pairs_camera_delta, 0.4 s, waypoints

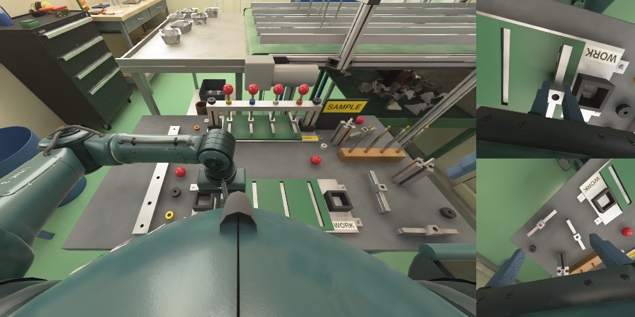R 461 47 279, 0 62 79, -88 -38 30, 110. L -38 114 459, 0 62 78, -100 0 0, 22. Base. Head 0 52. Camera 478, 0 -62 -78

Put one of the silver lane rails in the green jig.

R: position x=+0 y=+0 z=+0 | L: position x=+0 y=+5 z=+6 grip=-21 | base forward=+0 left=+0 turn_left=+0.0
